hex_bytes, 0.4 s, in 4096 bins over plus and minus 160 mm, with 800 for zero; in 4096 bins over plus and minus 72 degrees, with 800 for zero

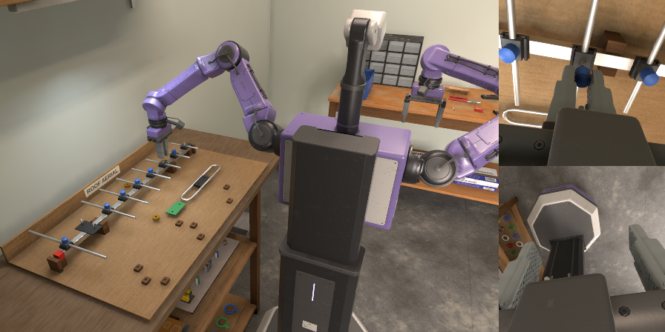R 574 559 1208, 0 100 0, 92 0 -40, 94. L -343 744 1318, 0 100 0, 40 0 92, 16. Base. Camera 859, 0 52 85, 100 1 0

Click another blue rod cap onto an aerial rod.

800800800800800800000805802944800800800FFF800800800
